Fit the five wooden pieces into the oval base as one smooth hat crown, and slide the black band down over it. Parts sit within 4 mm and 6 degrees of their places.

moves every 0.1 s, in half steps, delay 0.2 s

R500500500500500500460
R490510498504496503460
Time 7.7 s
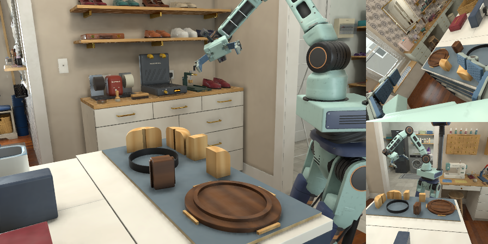C514 R531515526491525404411541519138e598441564

R478526498509492508460
R466536497514486512460
R464540496519482517467
R462542496521480518500
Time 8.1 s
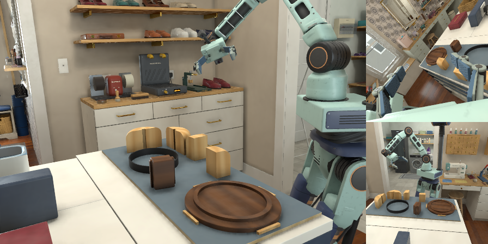C514 R528519526494529405408536517109e596443565

R462544496521478518500
R460546496521476518500
R460546496519478517500
R462548496517478517500
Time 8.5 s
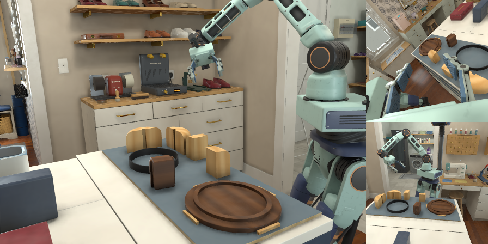C514 R520529525505543410402521504083e587448566

R462548498518476515500
R460550498518474515500
R462550496518474515500
R462552496516474515500
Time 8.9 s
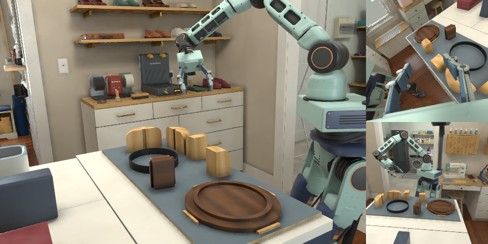C514 R511539524516556419401510487083e576455565

R462552496516472513500
R462558496514472512500
R462564496514472512500
R468566497513476510500
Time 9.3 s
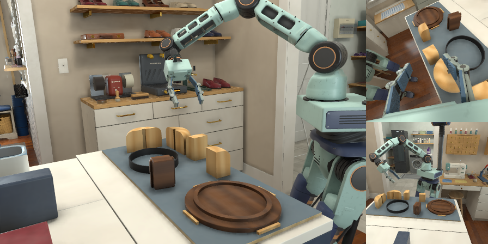C514 R503551523526567431406502466083e564464562

R474566496509484508500
R484548497503492505500
R494520501
R498502502
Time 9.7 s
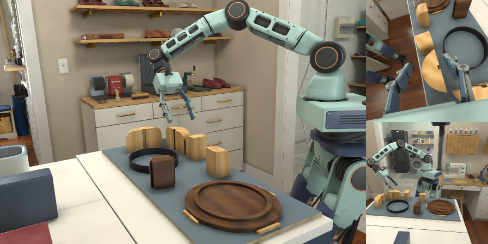C514 R496566522532573440413499452083e554475558

Re503500507
R500500500
hold
hold
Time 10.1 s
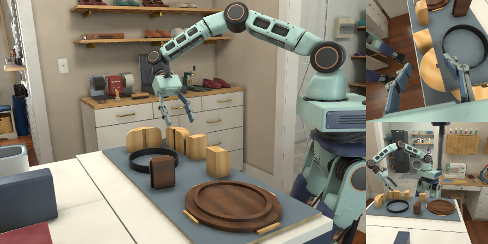C514 R496567522532574440413498451083e553477558

R500512498500500498500
R502534498501498496500
R502552498
R500554500
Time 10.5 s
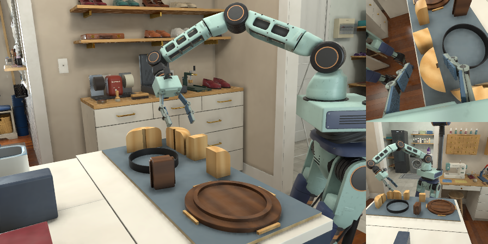C514 R496569522533573441413499451083e552478558

R502552500
R500550500
R498534500
R500514502
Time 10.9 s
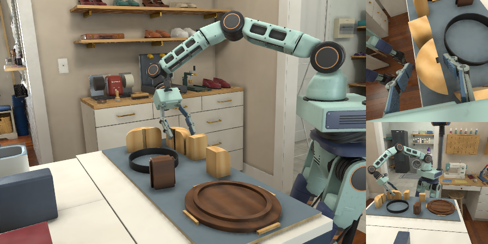C514 R496581522534573441413500450083e549485558

hold
R500500500500500500460
R500500500500500500460
R500500500500500500460
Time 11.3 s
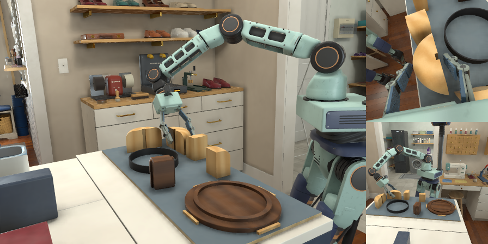C514 R496584522534573441413500450083e548487558

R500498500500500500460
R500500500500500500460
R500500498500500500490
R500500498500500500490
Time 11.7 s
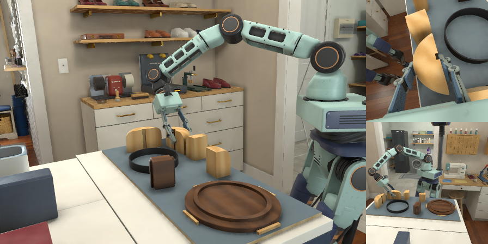C514 R496584522534573441413500450058e548488558

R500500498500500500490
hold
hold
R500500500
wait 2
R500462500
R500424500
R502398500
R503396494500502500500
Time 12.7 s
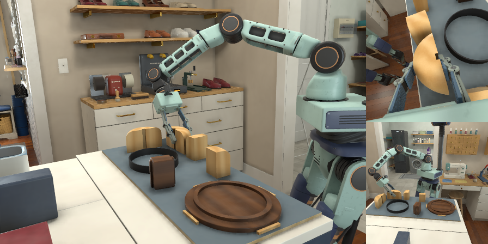C514 R496581522534573441413500450058e549486558

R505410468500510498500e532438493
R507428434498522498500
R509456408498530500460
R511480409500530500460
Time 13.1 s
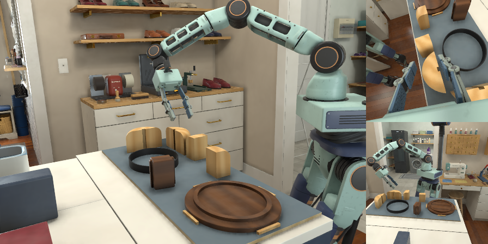C514 R497559519531574440411500454056e555471556

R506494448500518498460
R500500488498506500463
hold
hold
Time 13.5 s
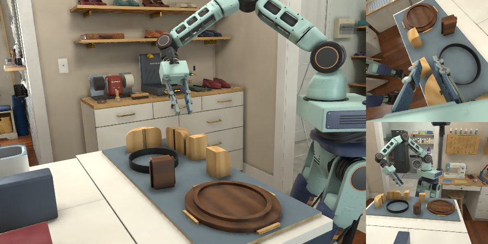C514 R499553503520574436404501471024e562459552

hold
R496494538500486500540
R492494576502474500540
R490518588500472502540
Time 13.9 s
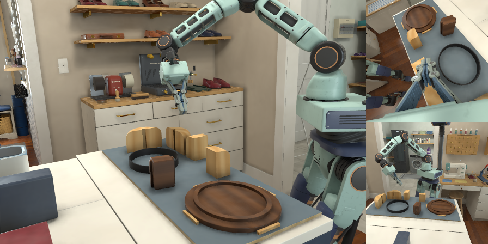C514 R499553503519573435404500472000e562459553

R494546574498474502540
R496566548500482500540
R497572520500492500540
R499548504500496500539
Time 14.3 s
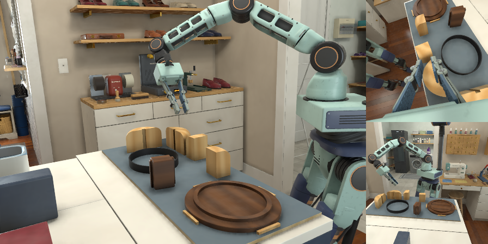C514 R497557519531573439411499454030e556470557

hold
R500500500502500500500
hold
R500504500
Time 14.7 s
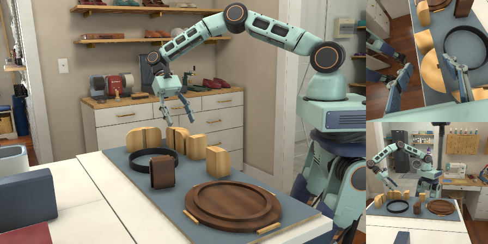C514 R496567522534573440414499450083e552478558

R500520500
R500540500502502498500
R498552500
R498554500
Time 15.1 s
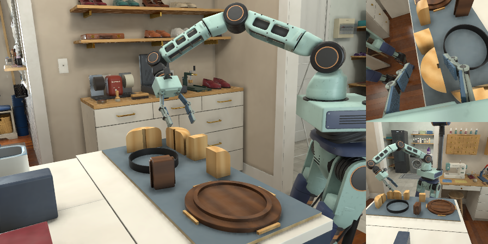C514 R497569522534573441413500450084e552478557

R500552500
R500544500
R498526500
hold
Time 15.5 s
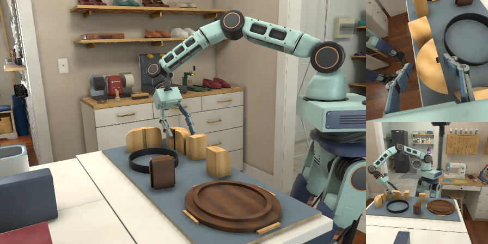C514 R496580522534573441413501451084e549485558

hold
R500498500500500502460
R500500500500500502460
R500500500500500500460
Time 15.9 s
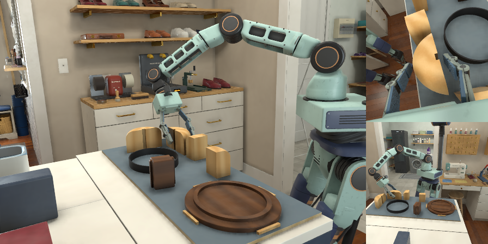C514 R496583522534574441413501451084e548487558

R500498500500500500460
R500500500500500500460
R500500500500500500490
R500500500500500500490
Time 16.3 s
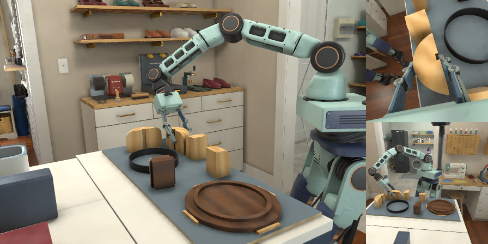C514 R496583522533574441413500451058e548486558

R500500500500500500490
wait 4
R500462500
R500424500e518456499
R502398500e524446500
R503394494500502498500
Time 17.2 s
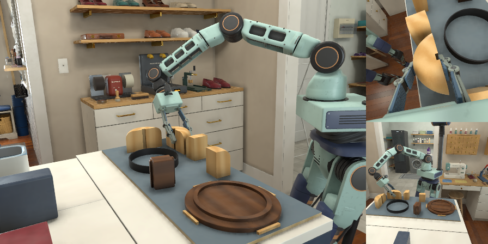C514 R496581522534573441413500451058e549485558

R503404466498512498500
R509428435498522500500
R512456411500528500500
R513478397500534500500
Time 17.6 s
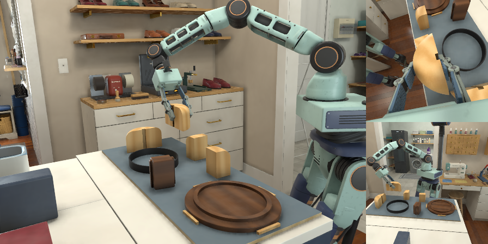C514 R497559519531574440411501455058e555471556

R512494388498538498500
R512502390498538498500
R514506391498538500500
R516508391500538500500
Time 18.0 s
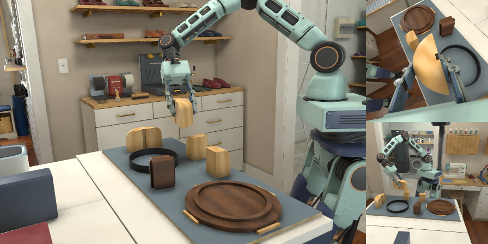C514 R500553497515574434402501478058e564456550

R518510391500538500500e526466468
R519508394500538500500
R526508393498538500500
R527508395498538500500
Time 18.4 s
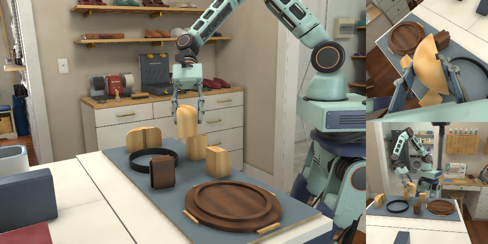C514 R504555473496574433400501507058e570447542

R529508397498538500500
R532510400500538500500
R538510401500538498500e452544523
R540508403498538498500e427570523
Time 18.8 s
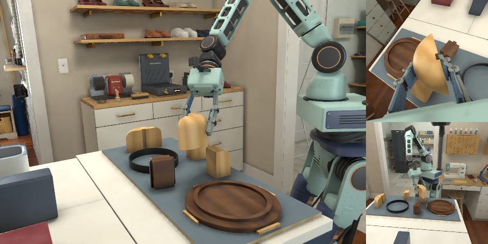C514 R510558450476574437407501537058e573443535

R542506403496538499500
R545506400496536501500
R546510402498536500500
R544516406500536498500
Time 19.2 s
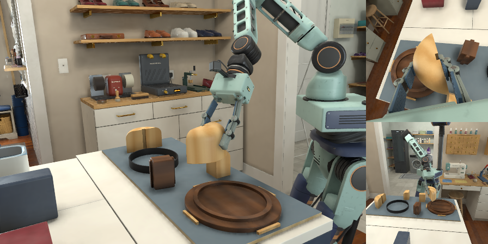C514 R519560429460575447422501562058e560455535

R541524411500536500500
R539532423498532500500
R526546450498520500500
R512556476500508500500
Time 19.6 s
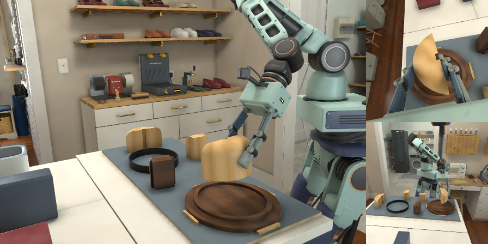C514 R529564408446575461442501582058e552463508

R501536494500502500500
R500512500
hold
hold
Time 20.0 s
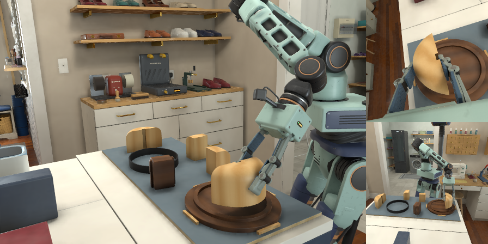C514 R533574401443575466451501587058e550472494

R503508507502500502500
R506518511505500505500
R505528507e492522489
R502530500
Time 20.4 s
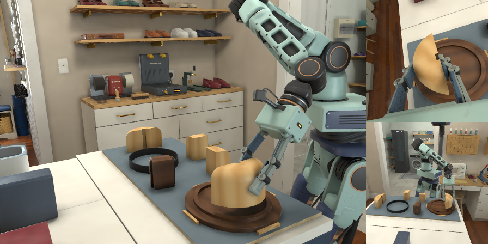C514 R533575402442575467451501587058e550472494

R503520494
R506508491
hold
R502500498500498500515
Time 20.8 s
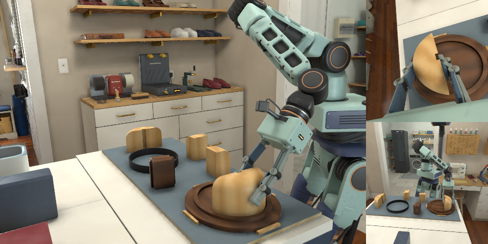C514 R534581402441574468450498587058e549477491

R502500498
hold
hold
hold
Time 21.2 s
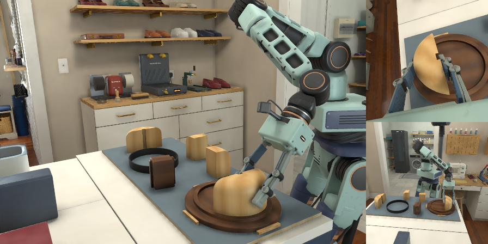C514 R535581401441574468450498586065e549477490

hold
R500464500
R500426502
R497402508
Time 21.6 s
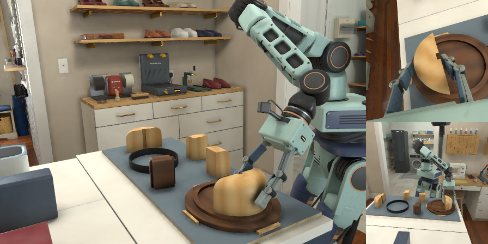C514 R535580401441574468450498586073e549477490

R489404520
R472428548500500502500e519446570
R455458578497500504510e510462587
R446480593497500506500e511470593
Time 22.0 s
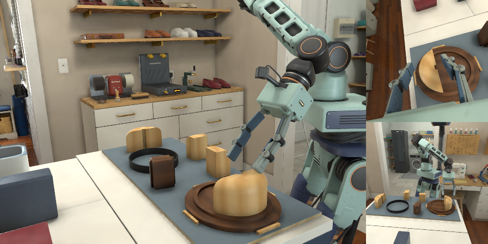C514 R533560404441574467450498586073e554464498

R444490596497500506500e514476591
R446498597497500506500e514482587
R446502597e516488586
R444502598499502504500
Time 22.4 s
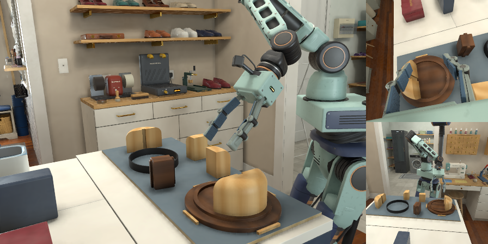C514 R521556424439571465450499586083e557456518

R444502596499502506500
R446504595499500506500
R446506597497500506500
R448506597497500506500
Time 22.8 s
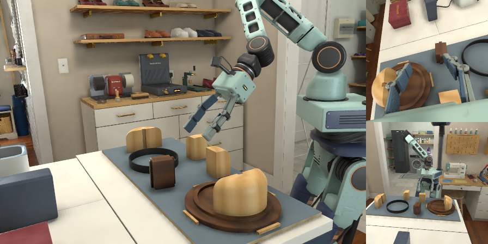C514 R509557445436568464450498587083e561454537

R446504599
R444502596499502504500
R446504595497502506500
R445506601497500506500
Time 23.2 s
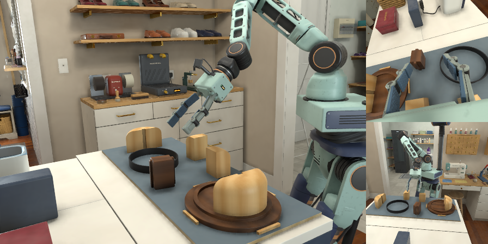C514 R496558466434566463450499586083e566456555

R447504599499500506500
R448504595499500506500
R446504595497500506500
R446504597497502504500
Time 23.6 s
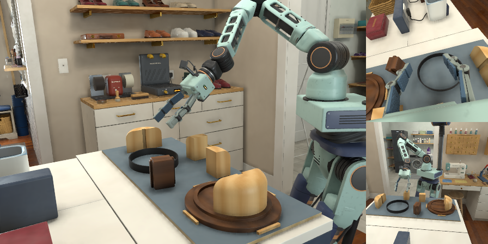C514 R484559487432562462450498586083e573461570

R448504595497502504500
R450506593499500506500
R450508593499500506500
R451510589497502504500
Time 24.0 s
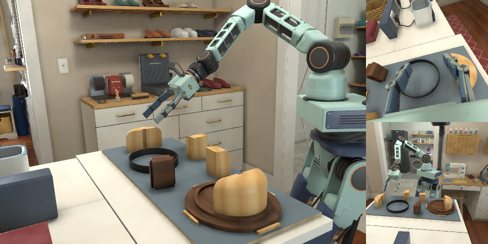C514 R472560508430559460450499587083e578467580

R454514584497502504500
R463526567
R475536544499500504500
R486526522
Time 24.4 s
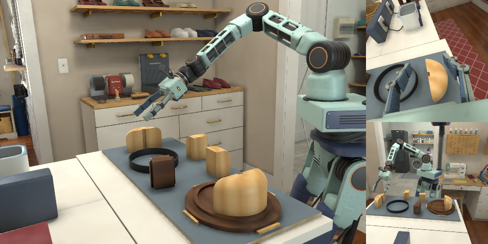C514 R461563527428557459450499587083e579475587

hold
hold
hold
R501522492498502498500
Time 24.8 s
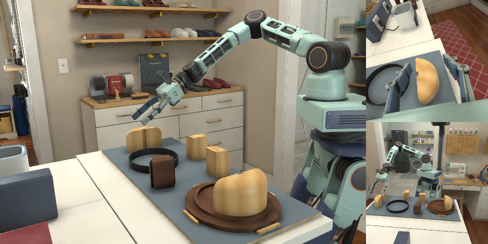C514 R459567531428556459450498586083e578482590

R503544484
R502556488
R500556498
R500554502
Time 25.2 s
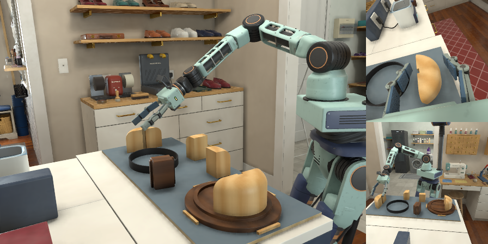C514 R459573528428556459450500587083e577486590

R500548500
R500528500
R502510500
hold
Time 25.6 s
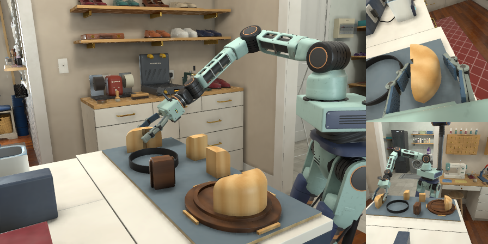C514 R459584528428556459450500587083e575497593

R500500500500500500460
R498500500500500500460
R500500500500500500460
R500500500500500500460
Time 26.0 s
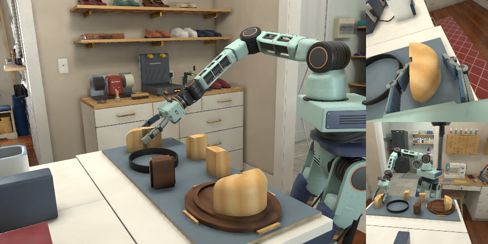C514 R459585528428556459450499587076e575498593

R500500502500500500460
R500500500500500500490
R500500500500500500490
R500500500500500500490
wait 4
R500462500
R500422498
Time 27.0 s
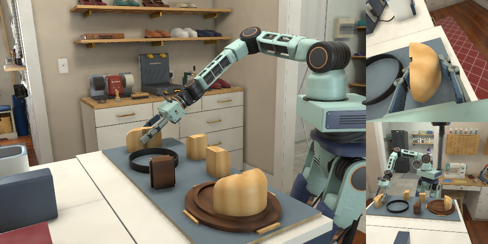C514 R459585528428556459450499587058e575498593

R508400487
R517404470
R529426444
R546458418
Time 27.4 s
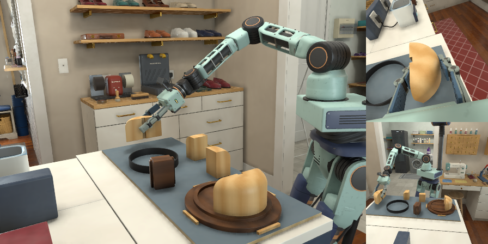C514 R460571527428556459450499587058e577485590

R552478403
R554486403e492486487
R554492401498498500500e483490481
R554496401
